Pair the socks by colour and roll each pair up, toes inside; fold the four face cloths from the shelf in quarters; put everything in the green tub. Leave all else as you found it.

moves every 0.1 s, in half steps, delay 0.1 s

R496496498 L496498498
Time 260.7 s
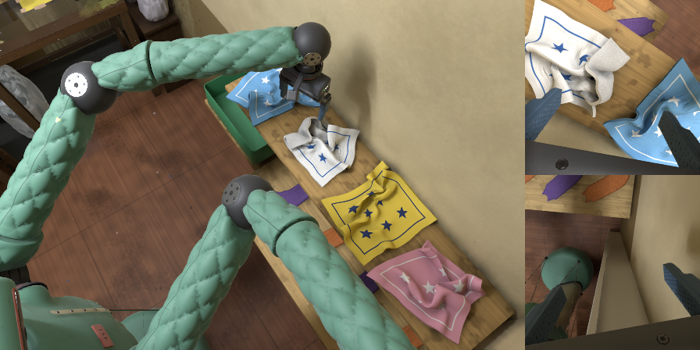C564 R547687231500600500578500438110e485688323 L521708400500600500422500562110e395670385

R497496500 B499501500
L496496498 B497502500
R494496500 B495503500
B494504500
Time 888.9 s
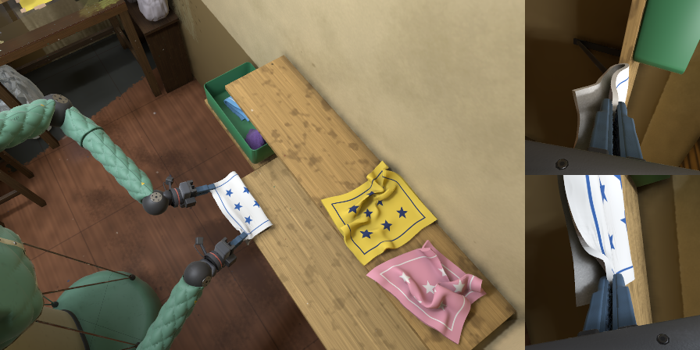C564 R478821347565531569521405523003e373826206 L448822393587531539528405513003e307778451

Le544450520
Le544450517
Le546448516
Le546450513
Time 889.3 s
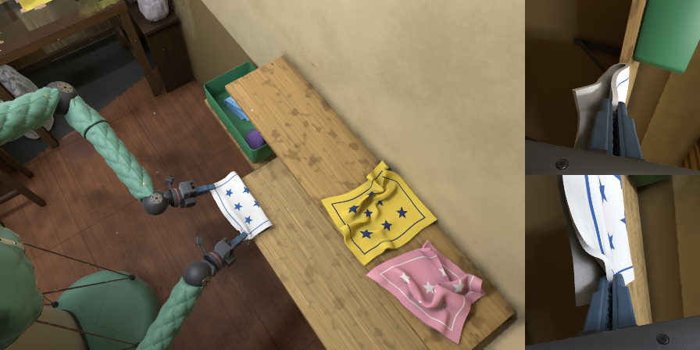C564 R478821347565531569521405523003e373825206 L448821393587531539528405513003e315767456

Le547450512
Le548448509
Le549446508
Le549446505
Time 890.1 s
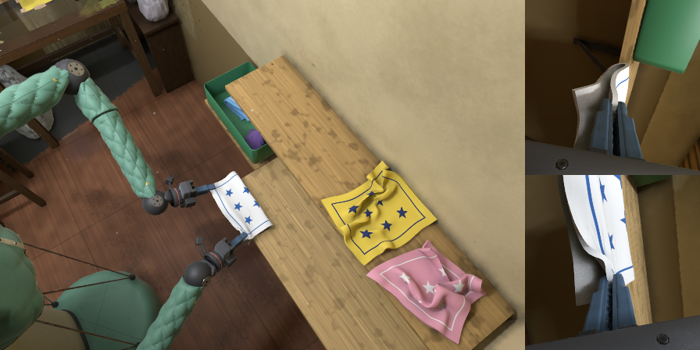C564 R478822347565531569521405523003e373826206 L448822393587531539528405513003e335744460

hold
L498496501500500500510
L500496500500500500505
L500492500500500500508
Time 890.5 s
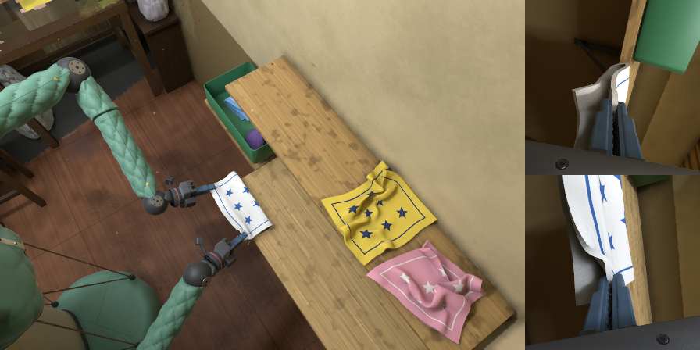C564 R478821347565531569521405523003e373826206 L448821393586532539529405513013e335744460

L502490499
L501488502500500500508e507492499
L500490500
L500490500
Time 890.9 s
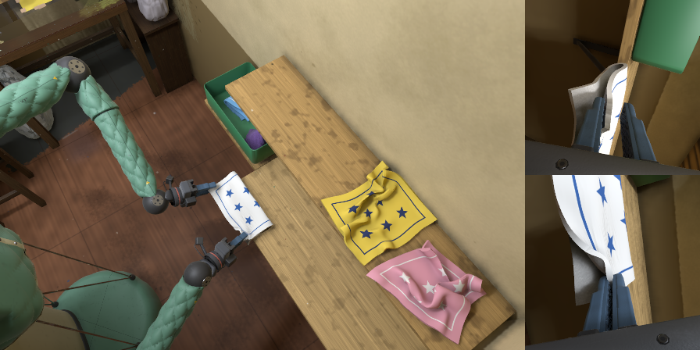C564 R478821347565531569521405523003e373826206 L449820393586532539529405513020e335742460

hold
L498498501
L495500504
L492500507
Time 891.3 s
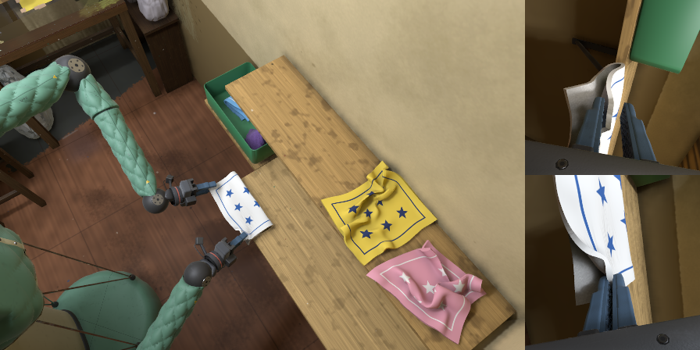C564 R478821347565531569521405523003e372826206 L449820393586532539529405513020e335742460

L489498509
L486498515
L483498517
L483498520e487492509
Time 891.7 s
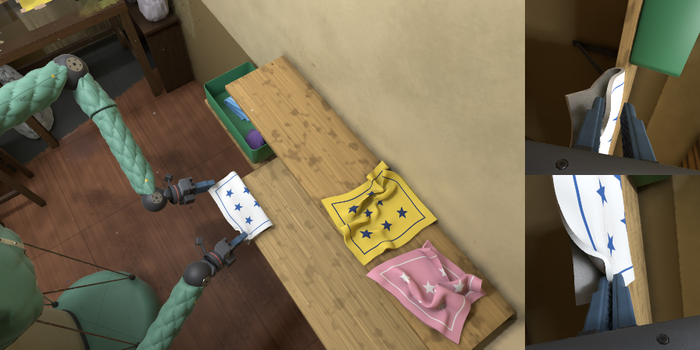C564 R478821347565531569521405523003e373826206 L447820395586532539529405513020e332742461

L484498519e488492508
L484498519e485494507
L485500516e487498506
L486500515502500499508
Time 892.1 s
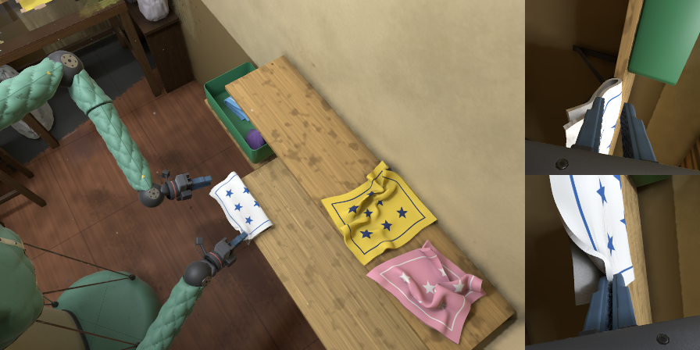C564 R478821347565531569521405523003e372825206 L444820399586532539529405513020e329740464

L492500512500498497500
L495502512502498496515
L500504516505496493500
L502506517505494490508
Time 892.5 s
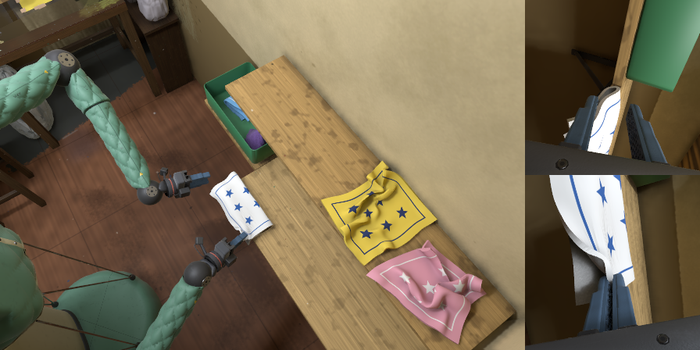C564 R478821347565531569521405523003e373826206 L442821403587529541527404512035e326742464

L506506516505492488500
L506508516505492488507
L507508515506492489500
L508504512506494489507e517516486
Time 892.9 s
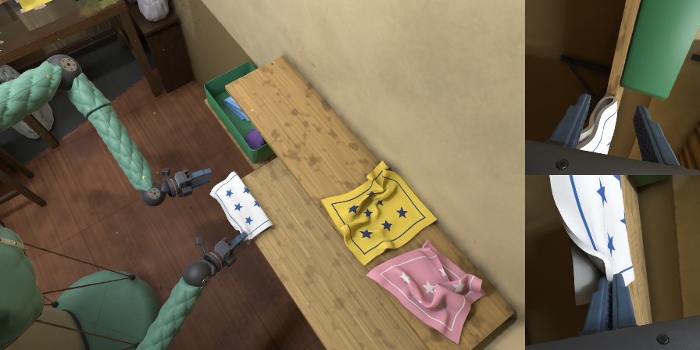C564 R478821347565531569521405523003e373826206 L443823407586522546519402510050e326745463

L511504509506494489500
L512506508505496490507
L514506507505496490500
L514504507506494489507
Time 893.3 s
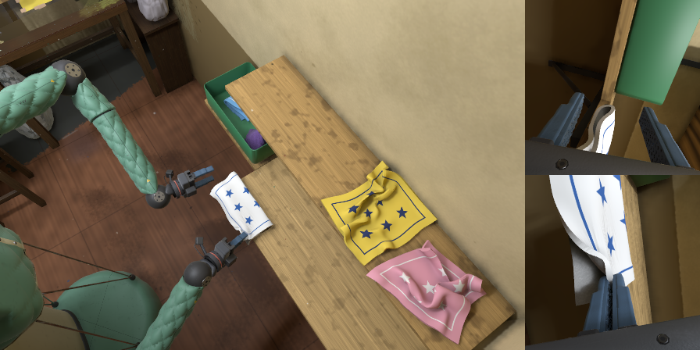C564 R478821347565531569521405523003e372825206 L446825409586512550511401507064e329750460

L514504507508494491500
L514504507506496492507
L511502504505496493500
L511502504505496493507
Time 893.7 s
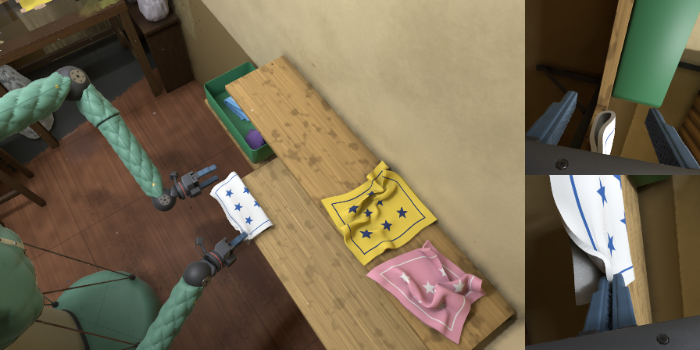C564 R478821347565531569521405523003e372825206 L450826411584504553504400502078e332753457

L507500502503498495500
L504500502502498496500
hold
hold
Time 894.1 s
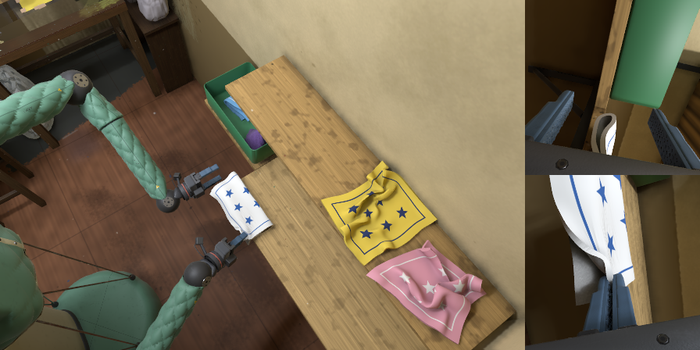C564 R478821347565531569521405523003e372825206 L451827411583500555500400500085e333755455

L499496498
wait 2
L502498496
L503498492
L507496486e518502490
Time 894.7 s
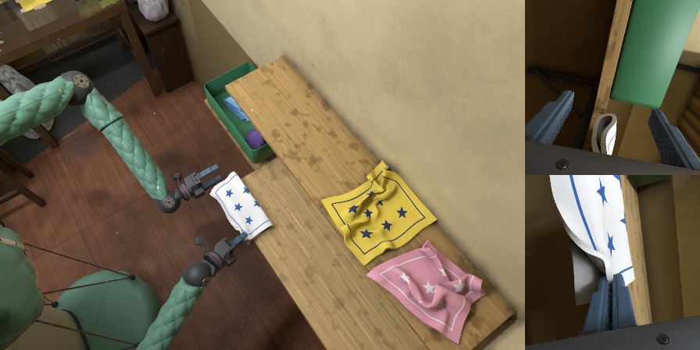C564 R478821347565531569521405523003e372825206 L452827411583500555500400500085e334756455

L508496482e522500489
L513496478
L514498477
L515496474
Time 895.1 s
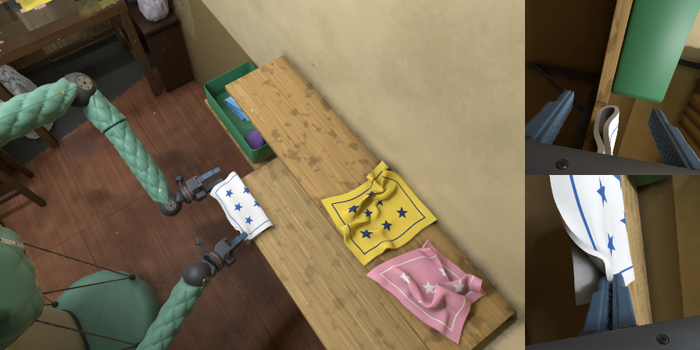C564 R478821347565531569521405523003e372825206 L454827407583500555500400500085e337756452

L516496473
L514498477
L511498480
L507498483e518502487
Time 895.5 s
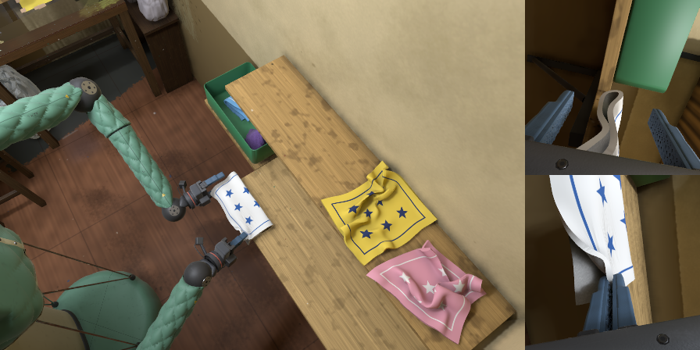C564 R478821347565531569521405523003e372825206 L457827403583500555500400500085e340758450

L504496489
hold
hold
L497498500500500500488
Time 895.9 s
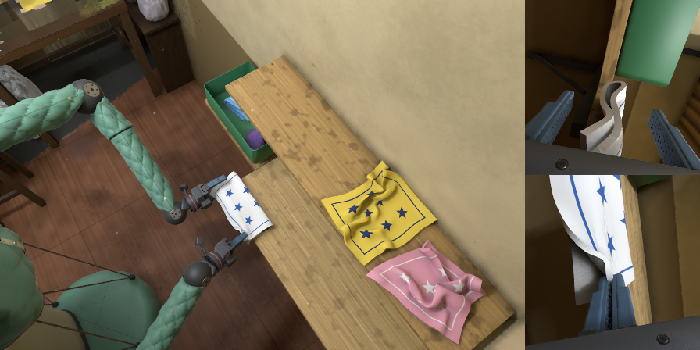C564 R478821347565531569521405523003e372825206 L459827400583500555500400500085e342758448

hold
L500496500
hold
L497496500500500500488
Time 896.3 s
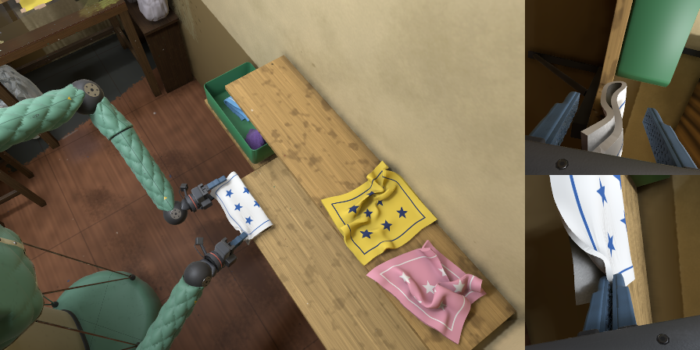C564 R478821347565531569521405523003e372825206 L459827400583501555501400500073e342758448

L497496500
L497494500500500500488
L497490500
L497490500500500500487
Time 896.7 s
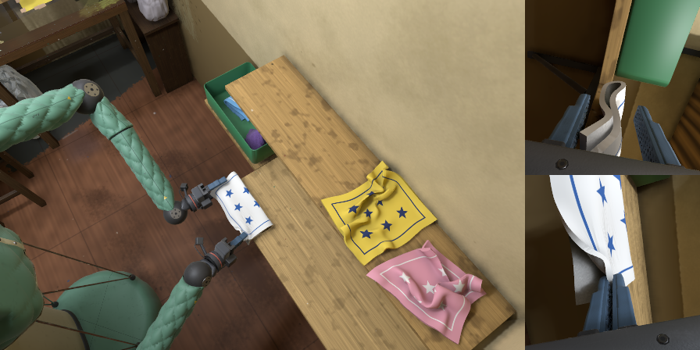C564 R478821347565531569521405523003e372825206 L459827400583501555501400500049e342758449

L499492498
L499492498500500500488
L498492501
L498492501
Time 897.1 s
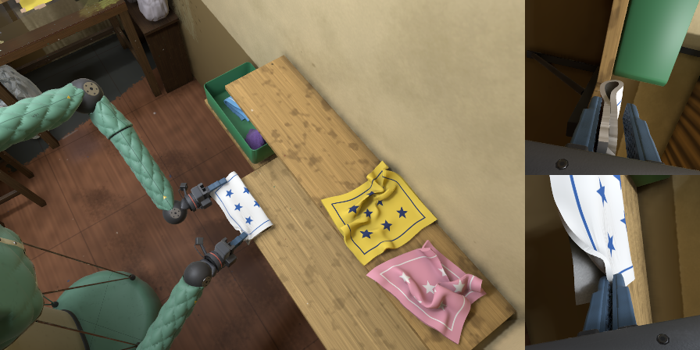C564 R478821347565531569521405523003e372825206 L459825400583501555501400500024e342757449

hold
hold
L497496500502500499488
hold
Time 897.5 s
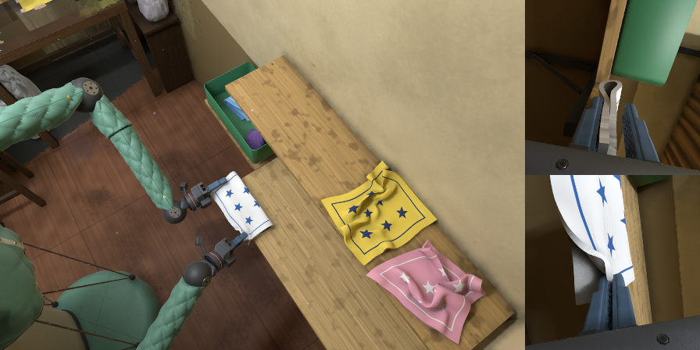C564 R478821347565531569521405523003e372825206 L459825400583501555501400500024e342757449

hold
hold
L499496498500500500494
L499496498500500500494
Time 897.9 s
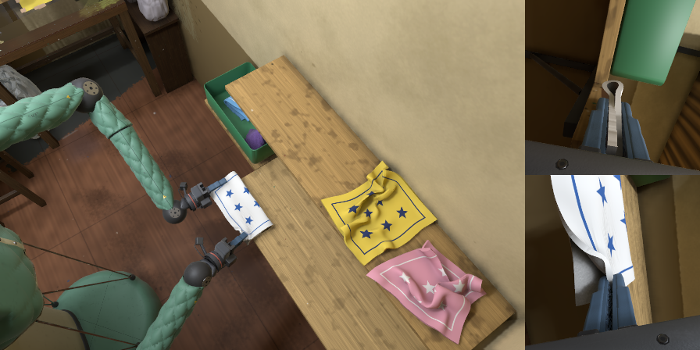C564 R478821347565531569521405523003e372825206 L459825400583500555500400500012e342757449

hold
hold
hold
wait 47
R498494501500500500510
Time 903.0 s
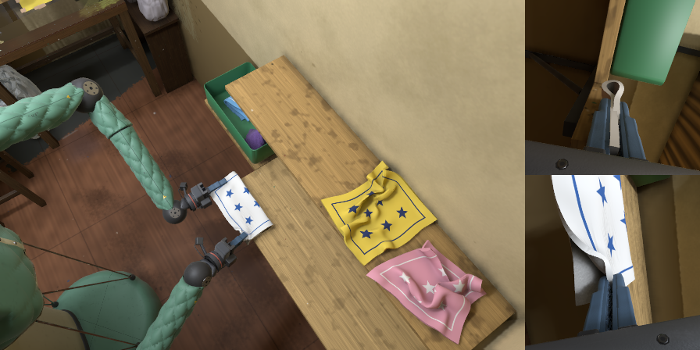C564 R478821347565531569521405523003e372825206 L459825400583500555500400500007e342757449

R498492501
R501490502
R501488502500500500507
R500488503
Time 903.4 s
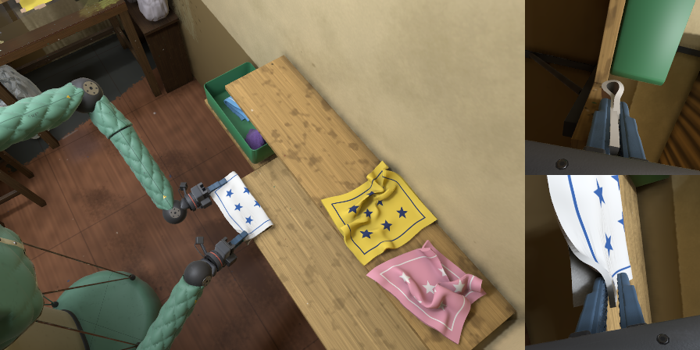C564 R478820347565531569521405523020e373825206 L459825400583500555500400500007e342757449

R498490501
R500494500
R500496497
R502498496
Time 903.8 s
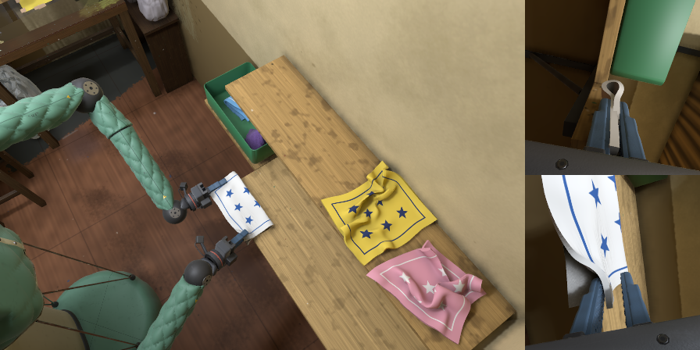C564 R479819348565532569521405523020e374825206 L459825400583500555500400500007e342757449

R503498492
R505498488
R507498483
R510498481
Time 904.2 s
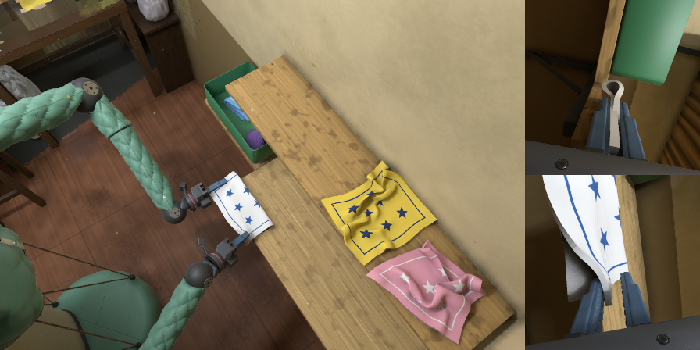C564 R480820346565532569521405523020e375824205 L459825400583500555500400500007e342757449

R510498478
R510500478
R510500478e508496488
R510498478e509496489
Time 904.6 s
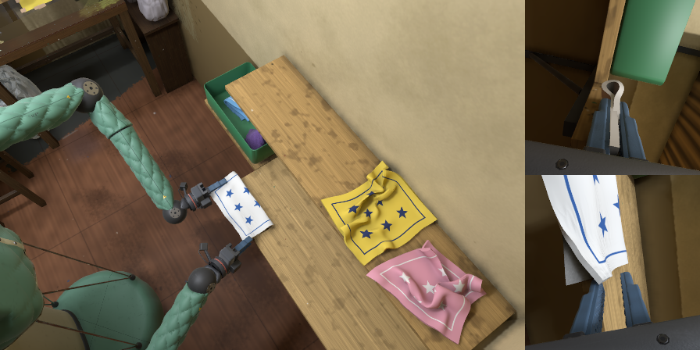C564 R482820341565531569521405523020e377823200 L459825400583500555501400500007e342757449

R509496479500500500503e512494487
R509488479e515492487
R507478481502502499505e514492488
R504464480e518490490
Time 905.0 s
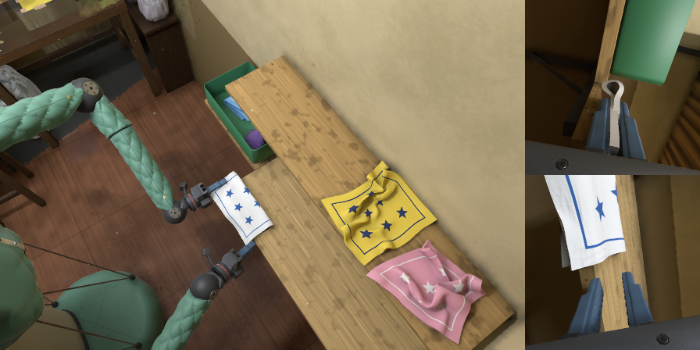C564 R485819337565531569521405523025e378821197 L459825400583500555501400500007e342757449

R504452480500502500500e519490491
R504440480
R506432482500504500505
R506432482 L498498501
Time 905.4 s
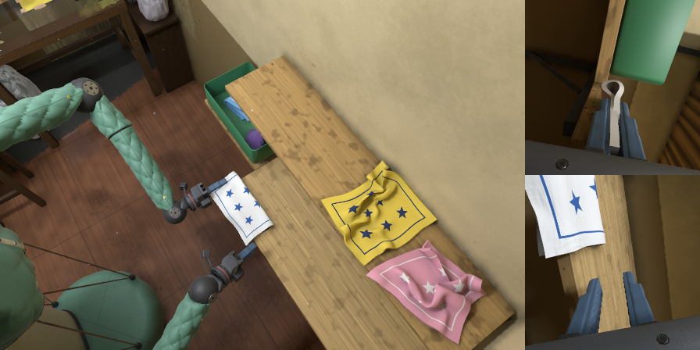C564 R486809333566531568522405522030e380819193 L459825400583500555500400500007e342757449

R507434483500504500500
R511432485
R515430487500502500505e541488504
R522422489e549486508
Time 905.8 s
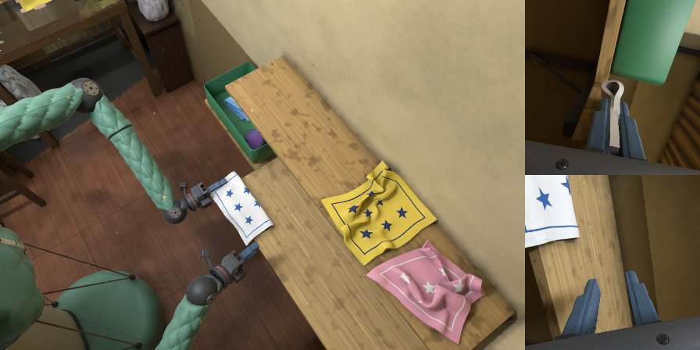C564 R488795329568531566522405522035e386816191 L459825400583500555501400500007e342757449

R526418491500502500500e557482511
R532412494
R536408496499504498505
R537408497
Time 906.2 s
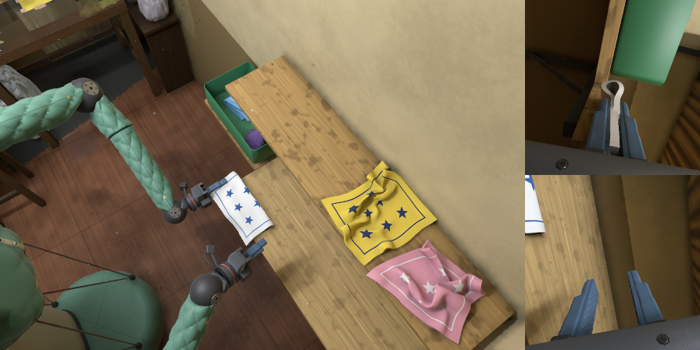C564 R495778327569531565523405522040e397812192 L459825400583500555501400500007e342757449

R540404497e576472527
R540408500500502500500e573472529
R537416503500502500505e569472531
R535418501502502499500
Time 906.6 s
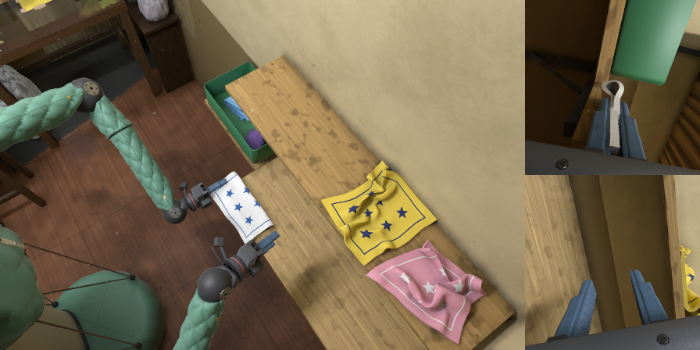C564 R505758327570531564523405521045e415805197 L459825400583500555501400500007e342757449

R533426501
R527438501500502500500
R523448502500502500505
R515462503
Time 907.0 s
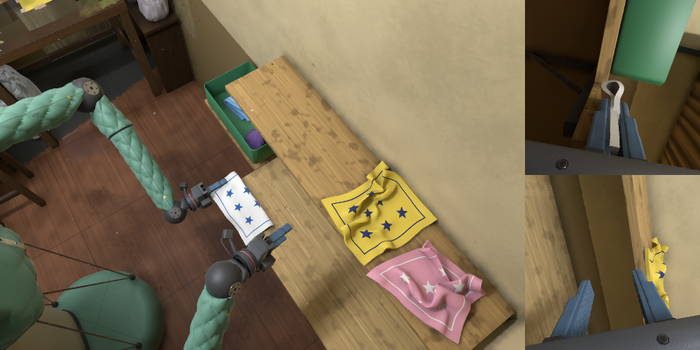C564 R511745327571531563523405521050e425799200 L459825400583500555501400500007e342757449

R508474501
R503486500
hold
R496496501
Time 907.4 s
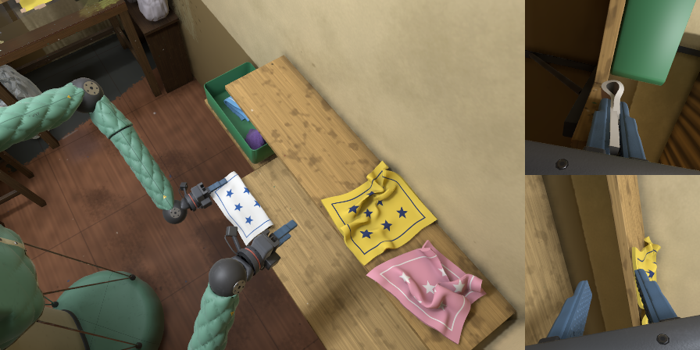C564 R513742327571531563523405521050e428797201 L459825400583500555501400500007e342757449

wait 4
R496496501
hold
hold
R497496503
hold
L497496500
L497494500503500503500
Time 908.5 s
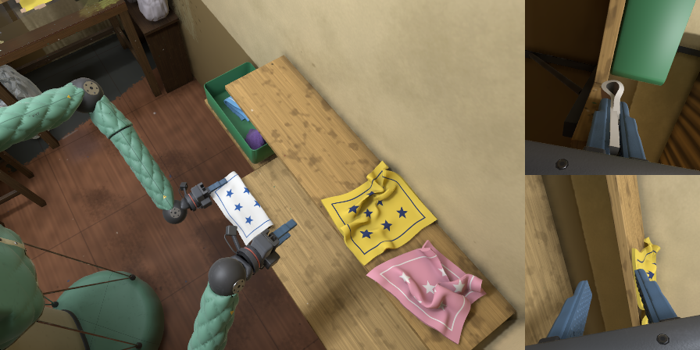C564 R513742328571531563523405521050e428797201 L459825400583500555501400500007e342757449

L499492498507500505500
L499488498511500506500
L500486497516500510500e520484496
Re500504513 L502484496520500514500e524478498
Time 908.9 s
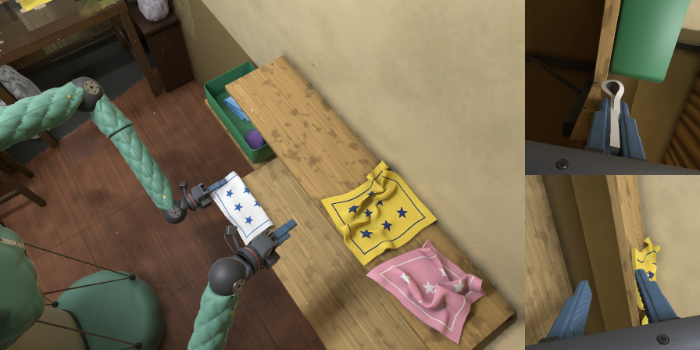C564 R513742328571531563523405521050e428797201 L459824400583501555504400495007e342756450

L502482496523500514500e524476498
L500480494526500517500
L502478493528500518500
L502478493530500519500
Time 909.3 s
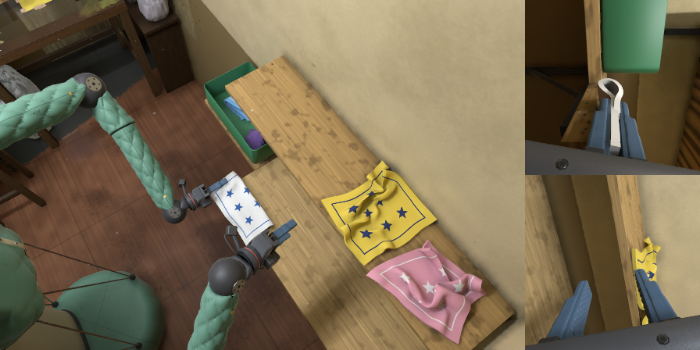C564 R513742328571531563523405521050e427798202 L459821399583500555514403479006e346751450

L502478493530500519500e530470495
L503476495530500519500e532466494
L503478495528500521500e530470492
L503480492528500521500e529472491
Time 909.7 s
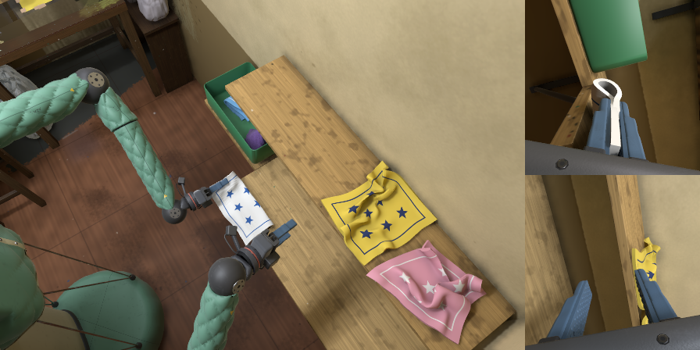C564 R513742328571531563523405521050e427798202 L460817398583500555527413459006e352744449

L502482490527500519500e531472489
L505480490527500516500
L506478492527500516500e522484489
L505480488527500519500e509500492
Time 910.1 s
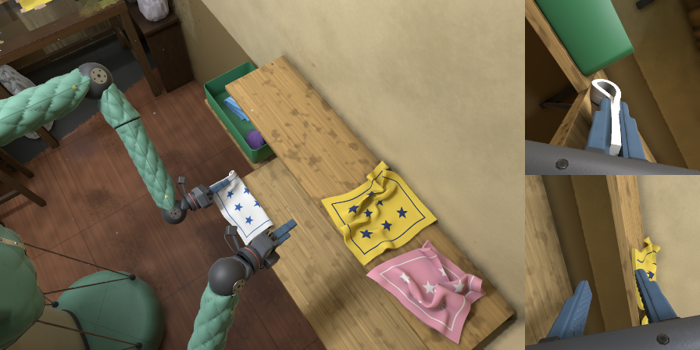C564 R513742328571531563523405521050e427798202 L462813396583500555538427443006e357737448

L507478486527500519500e509502492
L508478485530500519500
L510476484530500519500e525486486
L511476482530500519500e515496490
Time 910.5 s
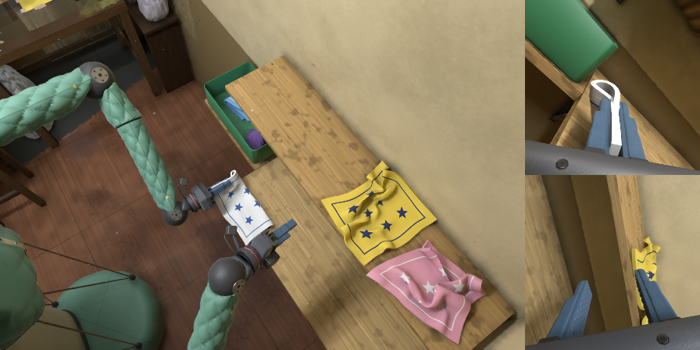C564 R513742328571531563523405521050e427798202 L464808393583500555548449428006e361734447

L511480482530500519500e514502488
L511480482530500519500
L510482481528500518500e526492481
L510484481528500518500e515506484
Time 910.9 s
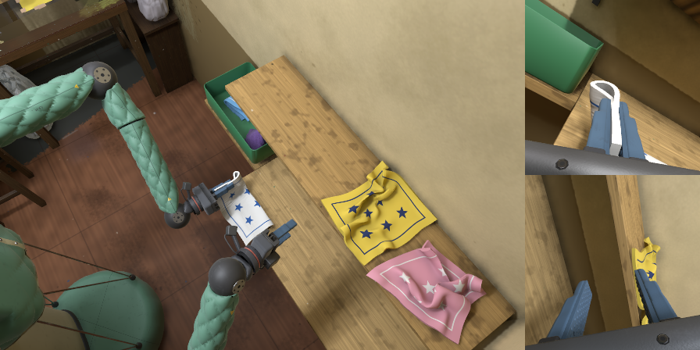C564 R513742328571531563523405521050e427798202 L467805389583500555553473420006e364732444

L511488482528500518500e514506485
L511490482527500519500
L511492482527500519500
L511496482527500516500e527496476
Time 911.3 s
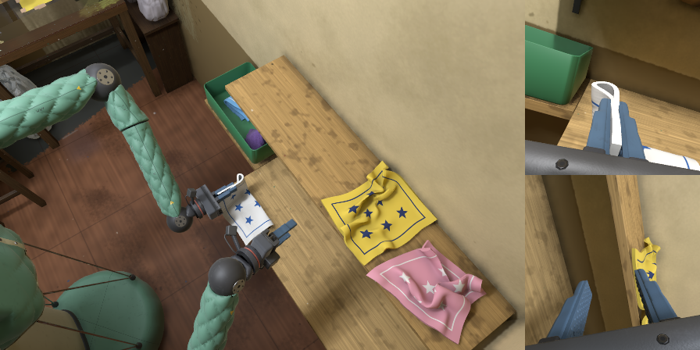C564 R513742328571531563523405521050e427798202 L469803385583500556556494417006e367732442

L510498484527500516500e514512483
L508500482526500517500e511514485
L510498484526500517500
L510498484526500517500
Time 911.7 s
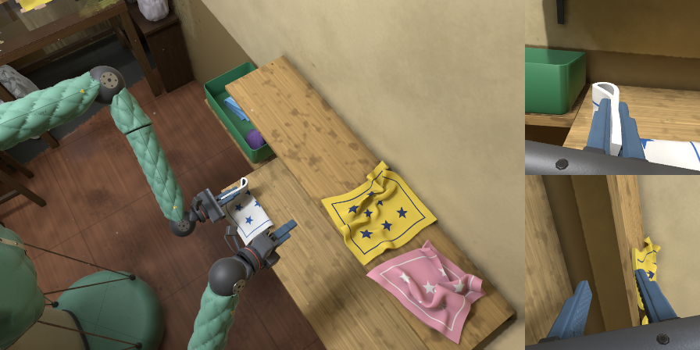C564 R513742328571531563523405521050e428798202 L473803381583500556554521419006e372731438

L511500482526500517500e524496476
L510502481524500516500e513516481
L511500482524500516500e511522480
R496496501 L510500484524500516500
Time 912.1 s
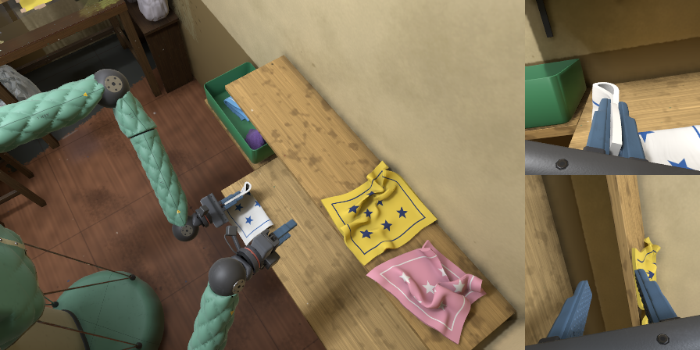C564 R513742328571531563523405521050e428798202 L475804377583500556551541424006e375732434

L510502481526500517500e522500476
L510504481524500516500e513518478
L510504481524500516500e508520482
L510502481524500516500e517506477
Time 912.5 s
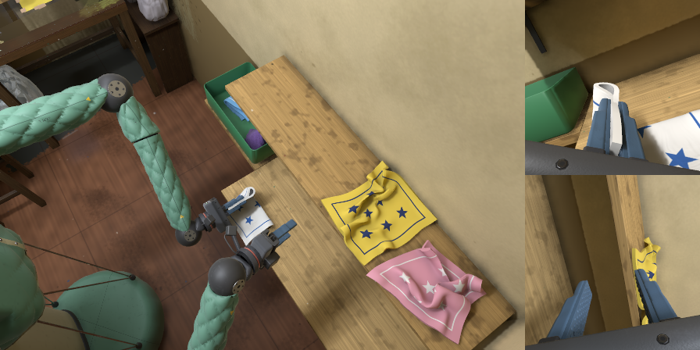C564 R513742328571531563523405521050e427798202 L478805373583500556545560434006e378733430

L511500480524500516500
L511502482523500514500
L510504481522500516500e521504472
L510506481522500516500e509522479
